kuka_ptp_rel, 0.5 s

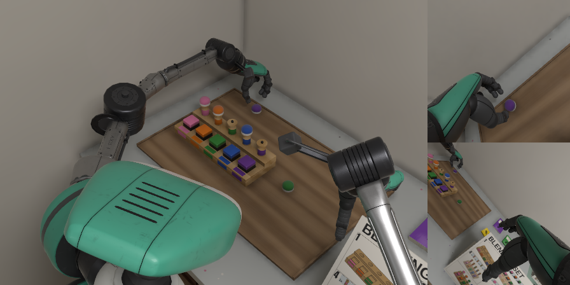R joints 145 49 -74 108 -73 96 -138, 419 -112 360, 0 -1 -100, 91 42 0, 96, tips 15 -12 123, 21 106 124, 4 106 125, -13 107 122, -28 104 102. L joints 119 54 -112 47 111 -50 -13, 708 505 66, 4 -1 -100, -100 1 -4, 37, tips 15 -21 124, 24 -72 125, 6 -73 125, -10 -41 66, -21 -39 59. Torso joints 141. Base. Camera -60 -443 1009, 40 61 -68, 83 -56 -2

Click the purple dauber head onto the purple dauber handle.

R: PTP_REL {A1 -0.16, A2 0.05, A3 -0.09, A4 0.03, A5 -0.08, A6 -0.12, A7 -0.07}
L: PTP_REL {A1 -0.69, A2 -0.31, A3 -0.88, A4 -0.15, A5 0.90, A6 1.18, A7 -0.21}
L: GRIP(37.2)
